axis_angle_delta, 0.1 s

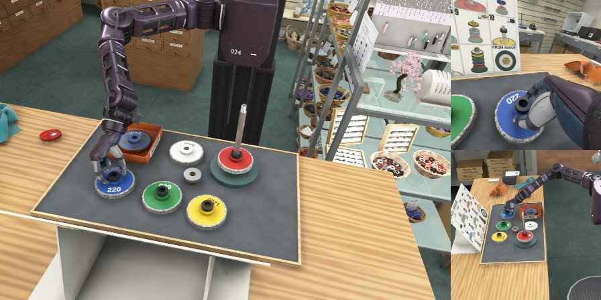R 658 -272 35, 33 40 -86, 77 -64 0, 21, tips 13 16 104, 13 62 105, 5 37 57, -8 33 52, -17 33 47. Base. Camera 1192 36 661, -75 -4 -66, -14 99 10

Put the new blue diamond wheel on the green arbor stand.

position: -0.1 0.4 2.1; rotation: 0.65 0.27 0.72 0.2; gripper: 0.6; thumb: 0.1 1.8 -0.4; index: 0.2 -1.7 -0.4; middle: 0.0 0.0 -0.3; ring: 0.0 0.0 -0.2; little: 0.0 0.0 -0.2
base: 0.0 0.0 0.0
